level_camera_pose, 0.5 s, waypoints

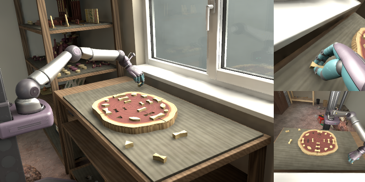R -11 537 1780, 16 97 19, 76 0 -65, 4, tips 15 37 124, 24 55 125, 7 56 125, -10 40 58, -21 40 53. Base. Camera 582, -2 31 95, 100 6 0
R497634695516597519576500435004t500500500i500500500m500500500r500500500l500500500 B500500500

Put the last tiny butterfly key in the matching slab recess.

R496621681514597521584499446000t503519492i498490496m499491496r499502498l500501498
